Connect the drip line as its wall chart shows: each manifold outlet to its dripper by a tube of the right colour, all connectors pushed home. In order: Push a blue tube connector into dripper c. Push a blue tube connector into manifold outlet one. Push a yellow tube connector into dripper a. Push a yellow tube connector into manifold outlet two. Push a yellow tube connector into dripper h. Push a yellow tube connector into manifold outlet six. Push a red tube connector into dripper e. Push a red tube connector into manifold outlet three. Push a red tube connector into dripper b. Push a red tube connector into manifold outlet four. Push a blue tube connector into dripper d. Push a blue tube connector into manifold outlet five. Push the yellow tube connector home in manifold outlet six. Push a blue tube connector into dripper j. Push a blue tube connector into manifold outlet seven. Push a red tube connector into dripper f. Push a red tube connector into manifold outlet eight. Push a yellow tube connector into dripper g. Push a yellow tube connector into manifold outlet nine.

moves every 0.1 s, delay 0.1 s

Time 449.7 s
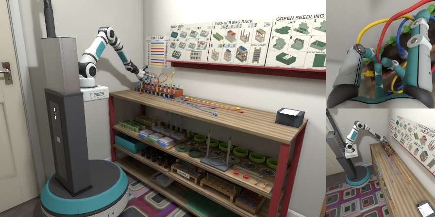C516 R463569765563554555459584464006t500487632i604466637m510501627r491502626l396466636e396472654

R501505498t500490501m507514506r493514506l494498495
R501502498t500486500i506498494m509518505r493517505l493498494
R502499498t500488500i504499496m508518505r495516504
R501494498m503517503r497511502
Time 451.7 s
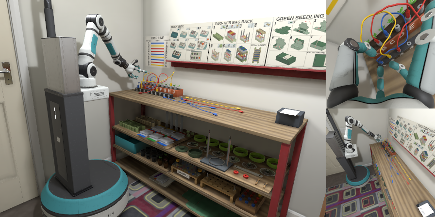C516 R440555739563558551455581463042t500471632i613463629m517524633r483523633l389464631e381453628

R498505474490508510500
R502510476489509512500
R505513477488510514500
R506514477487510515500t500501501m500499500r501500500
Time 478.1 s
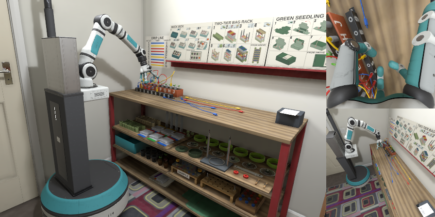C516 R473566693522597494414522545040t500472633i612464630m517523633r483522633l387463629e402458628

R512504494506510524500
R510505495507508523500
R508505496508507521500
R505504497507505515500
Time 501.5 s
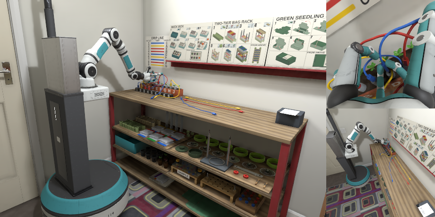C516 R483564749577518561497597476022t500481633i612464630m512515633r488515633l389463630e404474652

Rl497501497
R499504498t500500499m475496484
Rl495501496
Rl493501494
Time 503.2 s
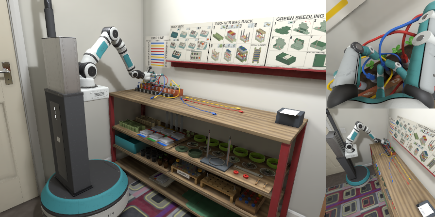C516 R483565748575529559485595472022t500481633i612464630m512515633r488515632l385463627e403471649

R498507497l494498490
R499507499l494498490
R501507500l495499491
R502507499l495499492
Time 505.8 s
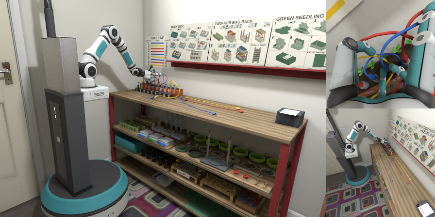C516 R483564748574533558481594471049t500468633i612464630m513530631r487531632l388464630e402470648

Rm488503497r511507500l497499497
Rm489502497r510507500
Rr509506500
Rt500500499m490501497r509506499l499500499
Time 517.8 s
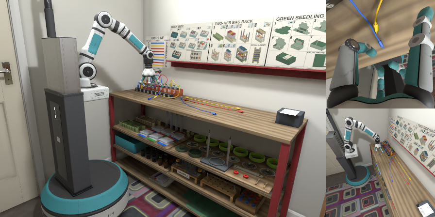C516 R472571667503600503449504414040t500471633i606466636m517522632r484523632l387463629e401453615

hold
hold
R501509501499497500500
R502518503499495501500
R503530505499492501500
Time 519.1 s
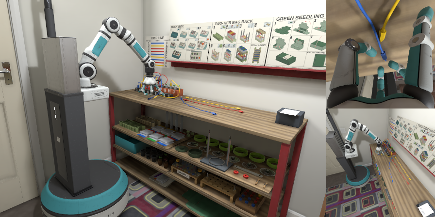C516 R474588671500600500465500406040t500471633i606466636m517522632r484523632l387463629e411460623

R505508503502502499500
R506513505502502499500
R505515505502502499500
R503516503
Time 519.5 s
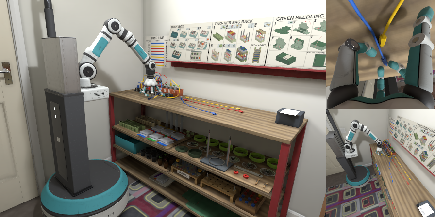C516 R476593673502600502463503407040t500471633i606466636m517522632r484523632l387463629e414463626

R502513501501501499500
R501508499
R500503499
R500501499
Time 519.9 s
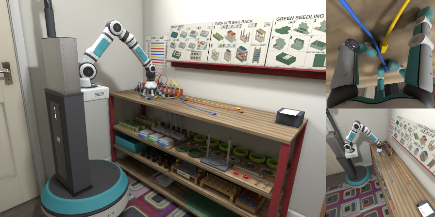C516 R476597673502600503462503408040t500471633i606466636m517522632r484523632l387463629e416464627

Rt500503499i507498493m499499500r500499500
R500501498t500506499m497496500r502496500
hold
Rt500504500m497496500r502496500
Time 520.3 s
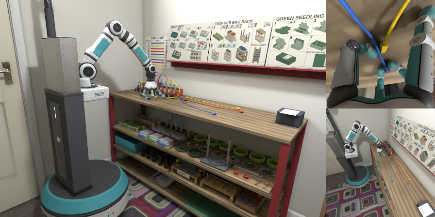C516 R476597673502600503462503408033t500477632i608465634m515520633r485520632l387463629e416464627

Rt500504500m497496500r503496500
Rt500504500m500501500
Rt500501500m499500500r502499500
Rt500502498i504499497m496497498r503498498l501500501
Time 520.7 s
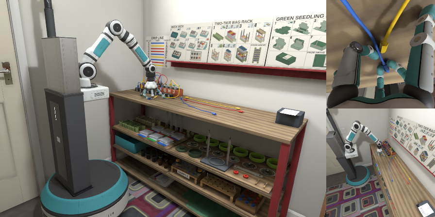C516 R476597673502600503462504408027t500480632i608465633m515518633r486517633l387463629e416464627

Rt500505496i501499499m494493496r504495496l504501503
Rt500508495i497501502m493492494r506493495l507502506
Ri493502505l506502505
Rt500504498i494502505l506502505
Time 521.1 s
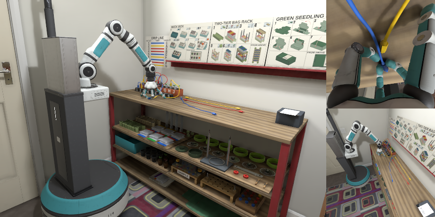C516 R476597673503600503462504408017t500486628i606466635m513513631r487512630l393465634e416464627

Rt500501500i494502504m494496497r505498498l506502505
Rt500493506i508497493m498502502r501504504l493498494
Rt500492506m497503502l494498495
Rt500493505r502505503l493498493
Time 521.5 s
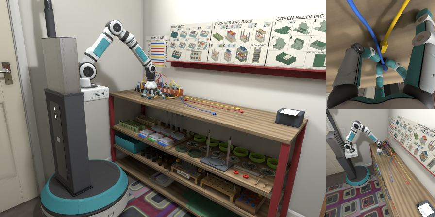C516 R476597673502600503462504408022t500482633i609465633m514514634r487513633l391465633e416464627

Rt500496503m495502500l496499496
R500498498t500499501m495501499r504503501
R500494498i501500499r504502500
R500487499t500501499m495499498r505501499
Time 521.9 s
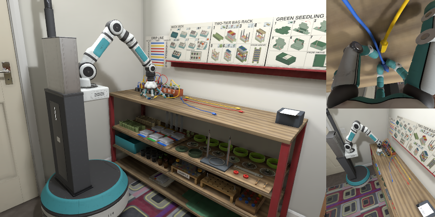C516 R476596673503600503462504408027t500479635i612463629m513517635r487517635l388464629e415464626

R500480499t500502498m494499497
R500475499r505500498
R501475499m494498496r505500497
R501481499t500502499m494498496r506499497
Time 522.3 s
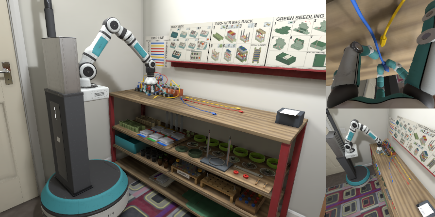C516 R476586673503600503462504408026t500480633i613463629m513517634r487517634l387464629e411460623

R500488499t500502499m493498496r506499497
R500494499t500502499m493497496
Rr507499497
Rm493497495r507498497
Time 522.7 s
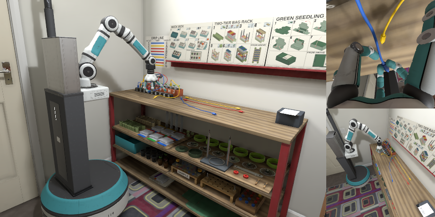C516 R476582673503600503462504408024t500481633i613463629m513516634r488516633l387464629e409459622

Rm492497495
Rt500501499m492497495
R500498500502500500500r507498497
R500495502506500501500m491497495
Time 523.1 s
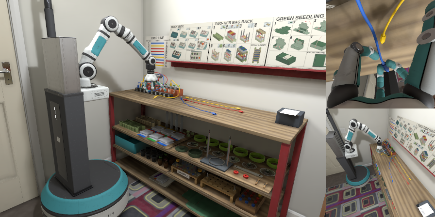C516 R476582674503600504462504408023t500482632i613463629m513516633r488516633l387464629e409459622

R500490506511499500500r508498497
R500484511517499499500
R499479516522498498500m491497495
R499477519525498496500m490496495
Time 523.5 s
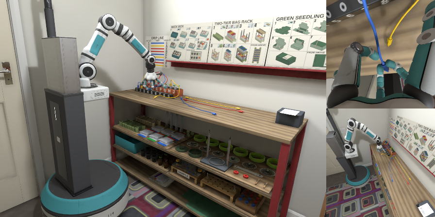C516 R476575680504596527464527411022t500482632i613463629m512516633r488515633l387464629e405455617

R499478523524498494500r509499497
R498480525522498492500t500500501
R497483527521498491500m490497495
R497487528519498491500
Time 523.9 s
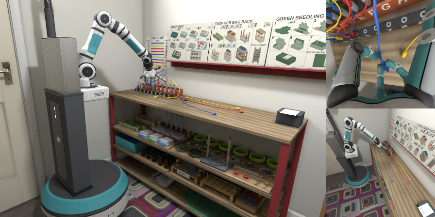C516 R476566690512583554470555422022t500481633i613463629m512515633r488515633l387464629e401453613

R497490529517499492500
R498494530515499492500m489497494r510499496
R499498530514499492500
R499502530513500492500
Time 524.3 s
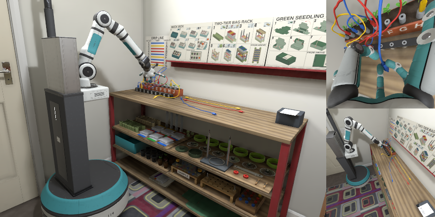C516 R475562706522564573482576438022t500481633i613463629m512515633r488515633l387464629e401453615

R500505530512501491500t500500499
R501509530511501490500m488497494
R503513529510503490500r511499496
R505517528509504489500
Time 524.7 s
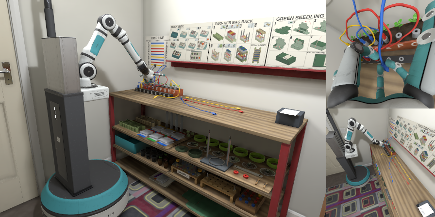C516 R477565720532549581492587451022t500481632i613463629m512515633r488515633l387464629e406458624

R505520524507505489500
R506521519504504491500t500501500m488497493
R505517513502503494500
R503511507m487497493r512499495
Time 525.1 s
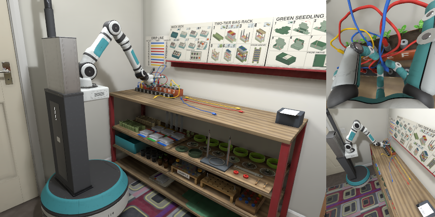C516 R480573729543539582501590456022t500482632i613463629m512515633r488515633l387464629e412465634

R502505503
R501502500
hold
R500501499
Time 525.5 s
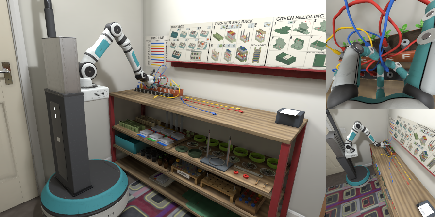C516 R480574730543538582501590457022t500482632i613463629m512515633r488515633l387464629e413467635

hold
Rm486497493
Rr513499495
R501502498501501502500
R501507497503502505500r513500495
R502511496504503507500
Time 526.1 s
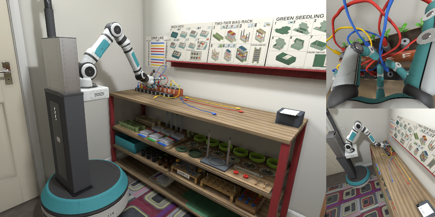C516 R480575729543538582497591459022t500482632i613463629m512515633r488515633l387464629e413467636

R502512496504504507500
R501510496503503506500
R500508497m485497492r513499494
R501505499
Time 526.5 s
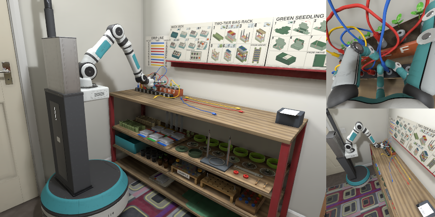C516 R481580728543538582488592463022t500482632i613463629m512515633r488515633l387464629e416470637

R500504499r514499494
R500504499t500500501
R500504498
Rr514500495
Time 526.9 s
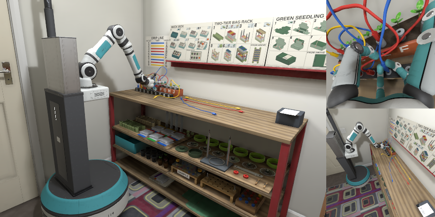C516 R481580729543538582489592463021t500481633i613463629m512514632r489514632l387464629e416470638

Rt500501499m484499492r514501495
hold
hold
hold
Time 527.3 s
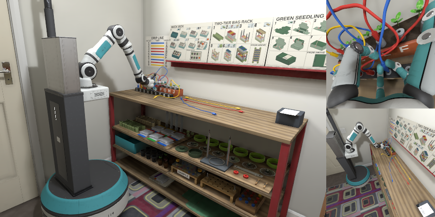C516 R481580729543538582489592463021t500481633i613463629m512514632r489514632l387464629e416470638

Rt500502499
Rr514502496
R499503498499500501500m483500493
R498504498495499501500
R498505498492499501500t500502498r514503495
R498505496492499502500
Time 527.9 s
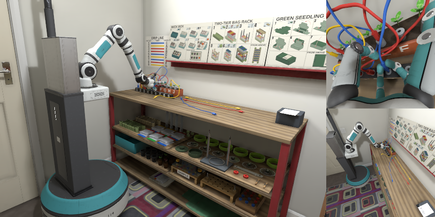C516 R481580729542542580488590459021t500481633i613463629m512514632r489514632l387464629e415469637

R497505495492498502500
R497505495491498502500m482501493
R497505495491499502500t500501500
R497505495491499502500t500500501m482502493r515504497
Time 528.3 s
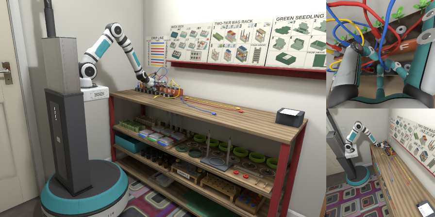C516 R480581728539552576487585448019t500483631i613463629m512513632r489514632l387464629e413467636

R497506495491498502500m483503493
R499505495491498502500
R499505495492499501500m483504494r516504496
R499506497t500499501
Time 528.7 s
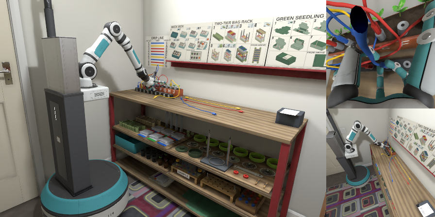C516 R479582727536562570486577438019t500482632i613463629m511513631r488514632l387464629e411465635

R499507498m483505495r516505496
R501508499
R502508499m483506496
R503508497m483507497r517506497
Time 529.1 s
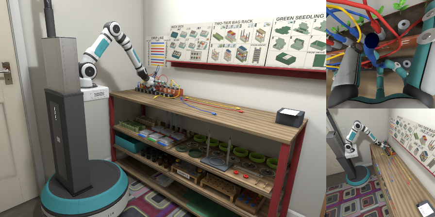C516 R479583728536563568486576437019t500482633i613463629m511512630r488513631l387464629e411466636

Rm483508498r517507498
R501507497
Rm483509499r517508498
R500507498r518508498
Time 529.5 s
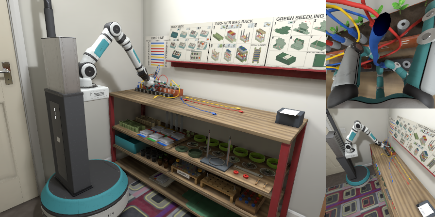C516 R479583727536564568486576437019t500481633i613463629m511513630r488513631l387464629e411466636

Rm483510499r518509498
Rm483510499
hold
R501506497t500497499m485513499r516512498
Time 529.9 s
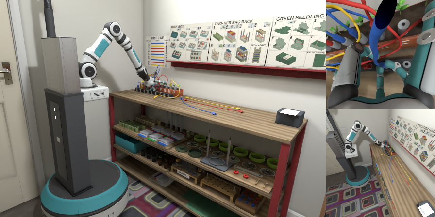C516 R479583728536564568486576436020t500481633i613463629m511513631r488513632l387464629e411466636

R501504497t500492499m487517499r514516498
R501503497t500488499m490521499r511520498
R500500497t500486500m493520498r507522498
R500500496m493518497r506521498
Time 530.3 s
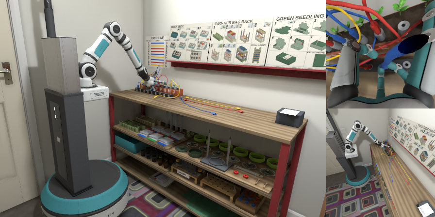C516 R479582728536564568486576437037t500472632i613463629m512525633r489520631l387464629e411466635

R499501494t500498501m492515497r506519499
R499502492t500502501m492511497r506517499
R499502492t500503500m492509497
Rt500502500m493506497r506508499
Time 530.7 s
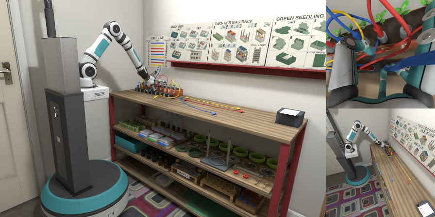C516 R479581728536563569487576437055t500467633i613463629m513534632r486535632l387464629e410465635

R500502497m497504500r502502500
R501499500m505494502r494490502
Rm506493502r492487502
R502499499m506492502r493488501
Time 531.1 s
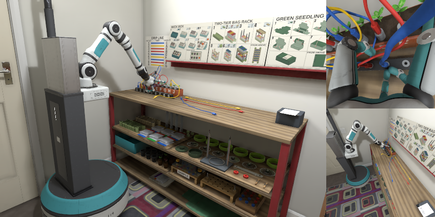C516 R478582727536564568486575436055t500468633i613463629m509536631r489536632l387464629e410465634

R502499499m505493502r495493501
Rm505494501r497496500
Rm504496500
hold
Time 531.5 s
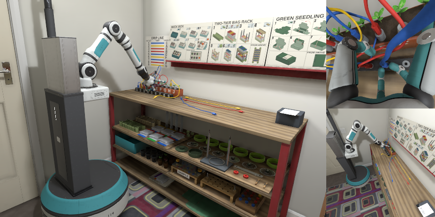C516 R479581727536564568486576436047t500468633i613463629m516527633r482526633l387464629e410465634

hold
Rm501500500
hold
R501499499
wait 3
R502496499503502502500
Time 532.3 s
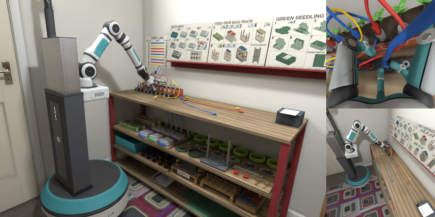C516 R479581727536564568486576436047t500468633i613463629m519526633r482526633l387464629e410465634

R503492499507504503500
R503489500510506504500
R503488500511507504500t500501500m499498500r501498500
R503491499509505503500t500504500m497496500r503496500
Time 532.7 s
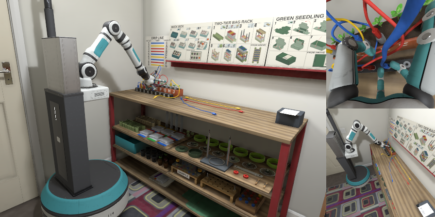C516 R479577728538558572478581446047t500469633i613463629m519526633r482526633l387464629e410464633

R502496498505502502500t500507500m497496500
R501499498502501501500t500508500m497496500r503496500
Rm497496500r503496500
R500501499t500501500m499499500r500499500
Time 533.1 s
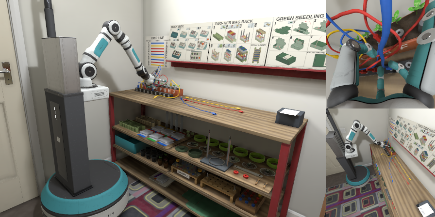C516 R480575728539554574474584452035t500476633i613463629m515521633r485521633l387464629e410464633

Rt500503498i498500502m498497498r502497498l502500502
R501503498t500501500i500499500m499499500r501499500l500499500
R500504497t500504500i501500500m497496500r503496500
R500506497t500504501r504494501l499500499
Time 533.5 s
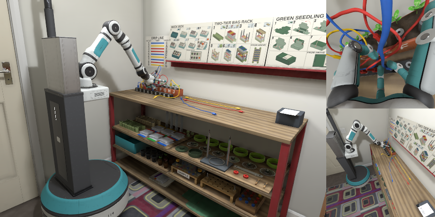C516 R480576728539554574474584452029t500479632i612463629m514519632r487519632l388463629e410464633

R500506498t500504500m497496500r503496500
R500507497t500504500m497496500r503496500
R500507497t500504500m497496500r502497500
R500508497t500504498i500500499m497497498r503496498l502501502
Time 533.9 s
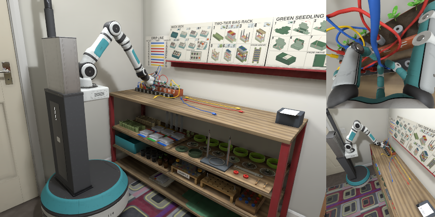C516 R479579727539554574474584452017t500484633i612464630m511513632r490513633l387463629e411465634

R500509497t500509494i497501502m494495495r506493495l505502505
R501509497t500509493i493502506m494496495r507494494l506502505
R501509498t500503498i490503508m496501500r504500499l506502505
R500510498t500499501i494502505m497504502r502503502l506502505
